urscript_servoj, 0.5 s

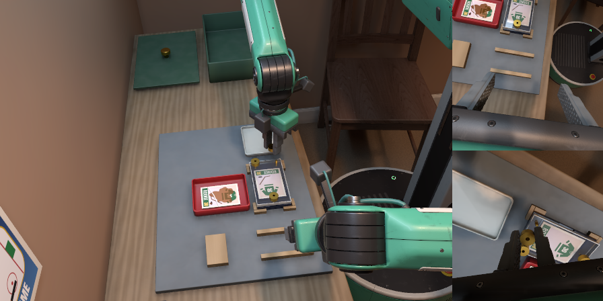R joints 81 1 -108 86 -99 71 -124, 499 113 881, 0 0 -100, -53 85 0, 20. L joints 23 72 -30 97 -70 80 -83, 494 425 976, -3 -61 -79, -100 6 -1, 90. Torso joints 727. Camera 680 830 1603, -7 -71 -70, -99 15 -6
servoj([1.4053, 0.0157, -1.8934, 1.5029, -1.7291, 1.2364, -2.1638]) # right
rq_move(209) # right
servoj([0.3989, 1.2648, -0.5177, 1.6936, -1.2162, 1.3894, -1.4497]) # left
rq_move(47) # left
set_torso([0.727])

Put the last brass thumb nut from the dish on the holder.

servoj([1.4187, -0.0222, -1.9127, 1.4857, -1.7108, 1.2180, -2.6881]) # right
rq_move(254) # right
